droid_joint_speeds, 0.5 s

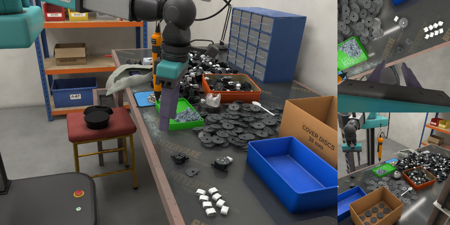R joints 43 82 119 0 -87 -12, 497 -416 857, -6 6 -100, -51 -86 -2, 58. Torso joints 690. Camera 320 -1057 1196, 24 87 -43, 97 -26 2

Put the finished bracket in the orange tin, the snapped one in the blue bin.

[0.03, -0.14, 0.081, 0.00, 0.27, -0.05, 0.55, 0.000]
